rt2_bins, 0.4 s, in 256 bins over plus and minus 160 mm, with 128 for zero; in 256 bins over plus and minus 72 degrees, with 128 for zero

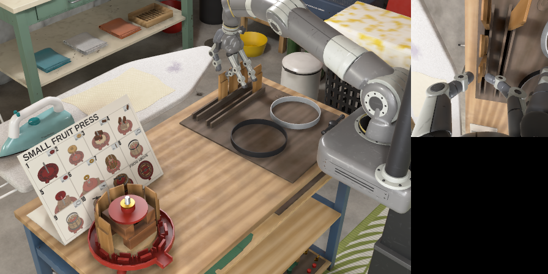R 819 -207 157, 15 1 -99, -99 -5 -15, 24, tips 0 -25 176, 30 125 157, 0 22 178, -30 124 157. Base. Camera -435 1197 1266, 55 -57 -61, -72 -69 0

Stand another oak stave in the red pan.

0 128 128 110 128 128 128 233 128 132 128 128 128 128 128 123 128 128 128 128 128 128 128
